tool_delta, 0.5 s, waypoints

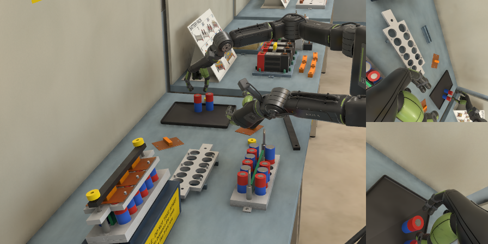R 31 718 1959, 0 100 0, -93 0 36, 43, tips 15 18 124, 24 76 125, 6 76 125, -10 40 66, -21 39 60. L 144 577 1432, -6 0 100, 62 -79 3, 46, tips 15 -16 124, 24 -77 125, 7 -77 125, -10 -40 66, -21 -39 59. Base. Camera 822, -2 40 91, 100 4 0

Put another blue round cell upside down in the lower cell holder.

R502499500500500500501t500500500i500500500r500500500l500500500 L500500498500500500501t500500500r500500500l500500500 B500500500
